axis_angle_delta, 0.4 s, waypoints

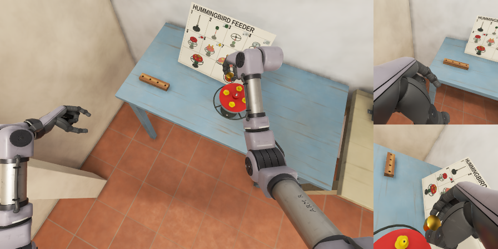R 658 -258 213, 0 0 -100, 94 35 0, 25, tips 15 26 124, 22 66 125, 5 66 125, -12 43 56, -28 40 51. L 520 331 227, -9 -62 -78, -99 0 11, 31, tips 15 -15 125, 23 -79 126, 5 -43 74, -11 -40 66, -27 -38 59. Base. Camera 215 -8 855, 36 -5 -93, -15 -99 0

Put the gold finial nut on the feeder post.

right position: -1.1 -0.5 0.1; rotation: 0.03 -0.01 1.00 12.2; gripper: 1.0; thumb: 0.2 1.6 -0.4; index: -0.1 -0.9 -0.2; middle: 0.0 -0.6 -0.3; ring: 0.0 0.0 0.0; little: 0.0 0.0 0.0
left position: 0.0 0.0 0.0; gripper: 3.2; thumb: 0.0 0.0 0.0; index: 0.0 0.1 0.0; middle: 0.0 0.0 0.0; ring: 0.0 0.0 0.0; little: 0.0 0.0 0.0
base: 0.0 0.0 0.0
